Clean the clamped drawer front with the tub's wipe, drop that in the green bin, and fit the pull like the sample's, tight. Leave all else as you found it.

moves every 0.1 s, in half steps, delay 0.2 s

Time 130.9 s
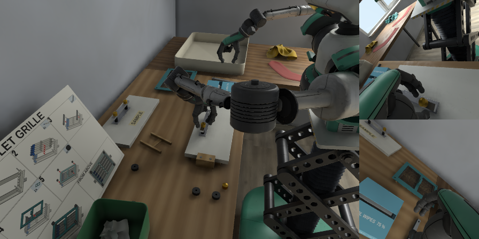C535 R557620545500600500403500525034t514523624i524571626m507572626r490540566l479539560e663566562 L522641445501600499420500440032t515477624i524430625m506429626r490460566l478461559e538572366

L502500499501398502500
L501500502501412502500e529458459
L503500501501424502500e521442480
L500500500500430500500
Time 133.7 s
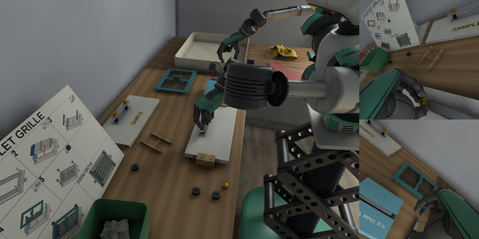C535 R557620545500600500403500525034t514523624i524571626m507572626r490540566l479539560e663566562 L522640444501600500590499544010t516467624i524441625m506443625r490460562l479461556e536565377

L499500503500606500500t501482494i498508497m499508496r500500497l500500498e536488408
L501502502500606500500t501481493r500499497l500499498
L501502502502604499500l500499498e540494427
L501502502502602499500
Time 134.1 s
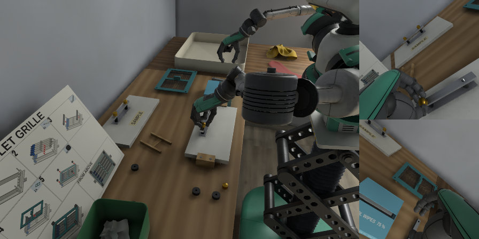C535 R557620545500600500403500525034t514523624i524571626m507572626r490540566l479539560e663566562 L522640445501600499595499469009t515467624i523442625m505443625r490460559l479460553e542562359

Re500504500 L501502502502594499500r499499499l500499499e523474472
L501500502502580499500
L502500503502566499500
L502500503502562499500t500483494r500499499e496516498
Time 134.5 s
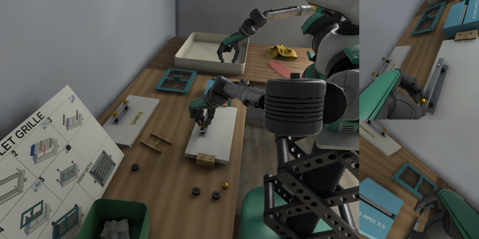C535 R557620545500600500403500525034t514523624i524571626m507572626r490540566l479539560e663566562 L522640444501600499552499415009t515466624i524441625m505443625r490459557l478459551e548559347

L502500503500564500500
L502500503500568500500
L502498503502570499500
L504498502502582499500
